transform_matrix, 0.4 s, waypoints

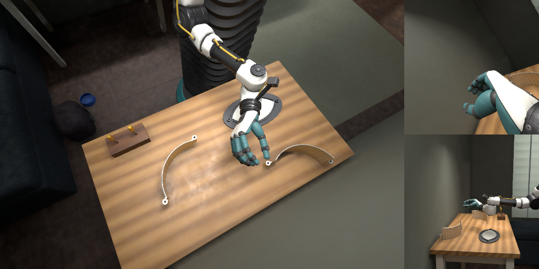R 569 -461 186, 94 -31 -15, -26 -91 31, 30, tips 15 24 125, 21 69 125, 4 69 125, -12 70 122, -27 71 109. Base. Camera 545 -677 693, -24 27 -93, 68 73 3
matrix: 0.232 -0.258 0.938 0.569 0.254 -0.914 -0.315 -0.461 0.939 0.312 -0.147 0.186; gripper: 0.030; thumb: 0.015 0.024 0.125; index: 0.021 0.069 0.125; middle: 0.004 0.069 0.125; ring: -0.012 0.070 0.122; little: -0.027 0.071 0.109
base: 0.000 0.000 0.000

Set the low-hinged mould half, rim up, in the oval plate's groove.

matrix: 0.074 0.088 0.993 0.593 0.526 -0.850 0.036 -0.401 0.847 0.520 -0.109 0.188; index: 0.021 0.069 0.126; middle: 0.004 0.070 0.125
